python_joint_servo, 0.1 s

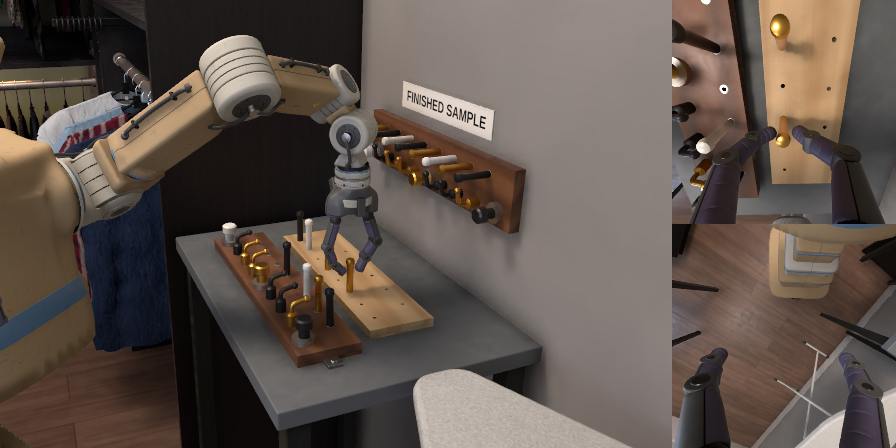R joints 161 5 -117 89 -77 67 75, 324 -123 1105, 0 0 -100, 0 100 0, 126, tips 0 -74 146, 0 74 147. L joints 133 10 102 96 67 36 41, 306 565 926, 0 0 -100, 49 87 0, 17, tips 0 18 146, 0 -16 147. Torso joints 381. Base. Camera 919 -323 1423, -55 75 -36, 81 59 1
right.servo_j([2.817, 0.086, -2.045, 1.554, -1.338, 1.178, 1.309])
right.gripper.move(0.126)
right.move_thumb(0.000, -0.074, 0.146)
right.move_index(0.000, 0.074, 0.147)
left.servo_j([2.317, 0.166, 1.775, 1.673, 1.164, 0.633, 0.724])
left.gripper.move(0.017)
left.move_thumb(0.000, 0.018, 0.146)
left.move_index(0.000, -0.016, 0.147)
torso.move(0.381)
base.move(0.000, 0.000, 0.000)

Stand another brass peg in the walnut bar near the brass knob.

left.gripper.move(0.008)
left.move_thumb(0.000, 0.013, 0.146)
left.move_index(0.000, -0.010, 0.147)
